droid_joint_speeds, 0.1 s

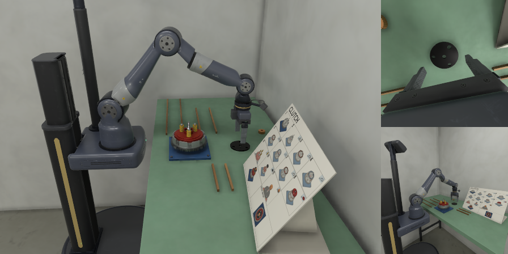R joints 7 47 67 0 67 -8, 595 -69 60, -1 0 -100, 1 -100 0, 100. Torso joints 469. Base. Camera 323 -1191 653, 5 90 -44, 100 -5 0

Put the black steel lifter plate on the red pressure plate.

[0.00, 0.16, 0.09, 0.00, -0.25, 0.00, 0.09, 0.000, 0.000, 0.000, 0.00]
